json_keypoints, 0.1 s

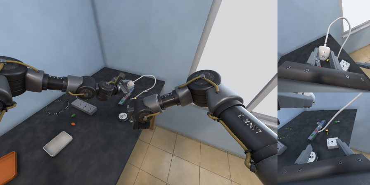R 618 43 913, 86 18 -47, 20 -98 -2, 82. L 703 82 1023, 80 -48 -37, -60 -60 -52, 37. Base. Camera 139 3 1430, 77 3 -64, 4 -100 0
{"right": {"points": [514.1, 21.3, 969.1, 607.8, 92.8, 913.3, 627.8, -6.9, 911.8]}, "left": {"points": [607.0, 139.6, 1067.7, 685.5, 65.3, 1008.5, 719.7, 99.4, 1038.2]}, "base": [0.0, 0.0, 0.000]}

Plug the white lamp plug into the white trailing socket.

{"right": {"points": [512.0, 22.1, 970.4, 605.9, 93.5, 914.9, 625.8, -6.3, 913.5]}, "left": {"points": [604.4, 140.2, 1069.2, 694.2, 76.8, 1020.1, 706.2, 88.9, 1030.6]}, "base": [24.9, -0.5, -0.039]}
